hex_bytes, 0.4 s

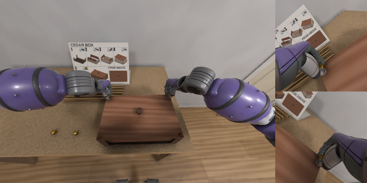R 168 392 321, 0 100 0, -11 0 99, 11, tips 16 34 124, 21 58 124, 3 61 125, -12 55 121. L -157 393 313, 1 100 1, -6 1 -100, 11, tips 15 -32 123, 21 -57 124, 3 -59 124, -13 -55 122. Base. Head 0 49. Camera 521, 0 75 66, 100 0 0

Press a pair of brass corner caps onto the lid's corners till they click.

800800800800800800FFF8008008008008008008008008008008008008008017D0800800800FFF800800800800800800800800800800800800800800800800800
